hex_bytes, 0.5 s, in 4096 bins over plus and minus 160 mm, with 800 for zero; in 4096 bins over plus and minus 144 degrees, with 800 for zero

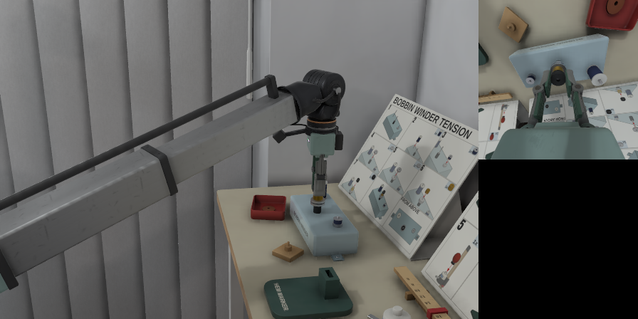R 179 457 1125, 0 100 0, 0 0 100, 25. Base. Camera 576, 0 33 94, 100 0 0

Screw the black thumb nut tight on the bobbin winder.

803802804802803B57FFC800800800
